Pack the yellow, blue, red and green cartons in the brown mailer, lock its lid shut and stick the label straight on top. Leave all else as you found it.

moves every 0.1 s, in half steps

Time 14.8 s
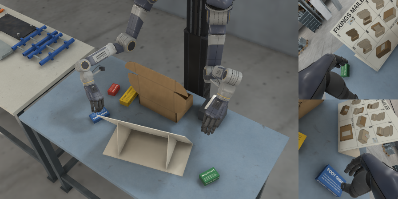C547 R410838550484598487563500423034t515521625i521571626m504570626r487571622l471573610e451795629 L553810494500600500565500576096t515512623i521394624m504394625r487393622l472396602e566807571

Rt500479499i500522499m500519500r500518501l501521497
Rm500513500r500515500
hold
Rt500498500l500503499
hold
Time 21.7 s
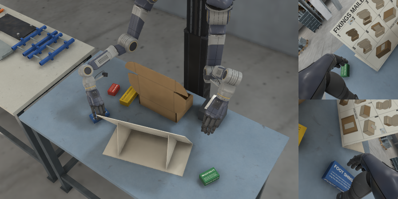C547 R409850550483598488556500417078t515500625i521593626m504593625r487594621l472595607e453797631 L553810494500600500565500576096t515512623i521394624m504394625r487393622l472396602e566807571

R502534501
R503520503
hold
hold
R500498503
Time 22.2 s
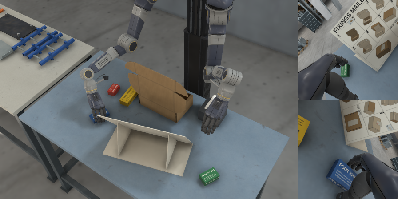C547 R409855550483598488556500417078t515500625i521593626m504593625r487594621l472595607e453797631 L553810494500600500565500576096t515512623i521394624m504394625r487393622l472396602e566807571

Rt500502499i500498499m500496500r500495500l500496501
Rt500503499i500497499m500495500r500494500l500496502
Rt500504500i500497500m500495500r500494500
Rt500506500i500494500m500495500r500494500l500492501
Rt500506500i500494500m500495500r500495500l500493501
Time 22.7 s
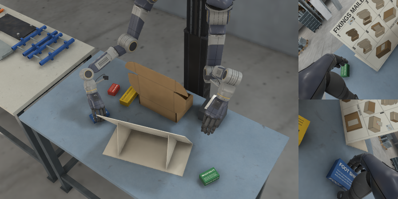C547 R409855550483598488556500417066t516506624i521588625m504587625r487586621l472587609e453797631 L553810494500600500565500576096t515512623i521394624m504394625r487393622l472396602e566807571

Rm500495500r500495500l500494500
Rt499505500i500495500m500495500r500495500l500496500
Rt499505500i500494500m500495500r500495500l500496500
Rt500505500m500495500r500499500l500495500
Rt500505500i500495500m500501500r500501500l500495500
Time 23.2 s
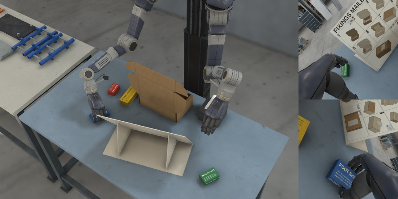C547 R409855550483598488556500417054t515512624i521581625m504581625r487581621l472579609e453797631 L553811494500600500565500576096t515512623i521394624m504394625r487393622l472396602e566807571

Rt500506500i500497500m500499500r500499500l500498500
Rt501518498i500491499m500495499r500498500
Rt502530494i500484498m500491498r500496500
Rt503532492i500482497m500490498r500496500
Rt503533492i499480497m500489498r500495500l500498500
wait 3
R500466503500500500500
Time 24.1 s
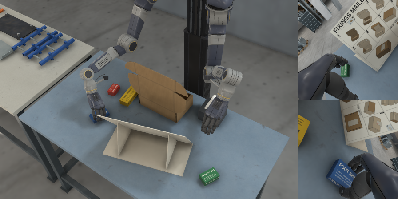C547 R409855550483598488556500417050t515515624i520580625m504580625r487580622l472576609e453797631 L553810494500600500565500576096t515512623i521394624m504394625r487393622l472396602e566807571

R500432503
R500412500499500502500
R503416503t500533491r501495499
R502446501
R499480502
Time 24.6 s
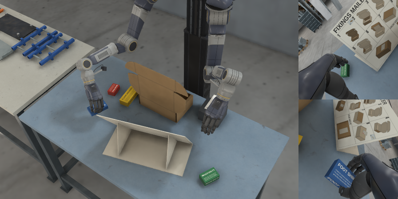C547 R409837550482598488556500417050t515515624i520580626m504580626r488576621l472576609e453797631 L553810494500600500565500576096t515512623i521394624m504394625r487393622l472396602e566807571

R500496503i500480496r500497500
hold
hold
R505506507
R509520511
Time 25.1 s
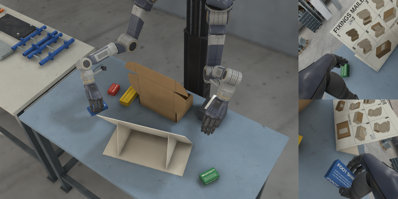C547 R409838551483598488556500417050t515515624i520580625m504580626r488576621l472576609e453797631 L553810494500600500565500576096t515512623i521394624m504394625r487393622l472396602e566807571

R511532515
R511540518
R511542518
R511536515
R508524512
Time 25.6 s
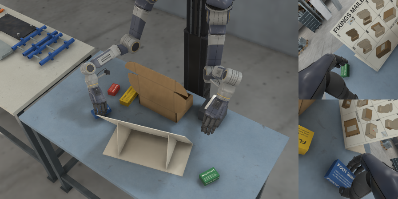C547 R412849554483598488556500417050t515515624i520580625m504580626r488576621l472576609e456801635 L553810494500600500565500576096t515512623i521394624m504394625r487393622l472396602e566807571

R506516508
R503508505
R503504505
hold
hold
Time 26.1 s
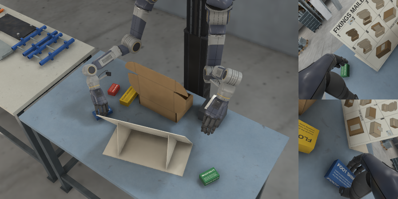C547 R413853555483598488556500417050t515515624i520580625m504580626r488576621l472576609e457802636 L553810494500600500565500576096t515512623i521394624m504394625r487393622l472396602e566807571

R500498503t500525495i500485498m500492499
Rt500509499i500495500m500497500r500499500
Rt500499500i500501500m500501500r500501500l500501500
Rt500498500i500502500m500502500r500502500l500503500
Rt500497500i500503500m500503500r500504500l500504500
Rt500496500i500504500m500504500r500505500l500505500
Rt500492500i500507500m500506500r500509500l500510500
